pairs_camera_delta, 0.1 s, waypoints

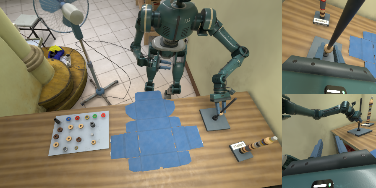R 208 -208 1096, 98 17 -10, -20 82 -54, 42. L 508 113 948, 14 98 13, -98 16 -13, 29. Base. Camera 967, 1 -54 -84

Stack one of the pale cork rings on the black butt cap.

R: position x=+0 y=+0 z=+0 rotation rx=+0.1 ry=-0.3 rz=-0.4 | L: position x=-1 y=+29 z=+47 rotation rx=+0.2 ry=+0.2 rz=+0.3 grip=-8 | base forward=+0 left=+0 turn_left=+0.0
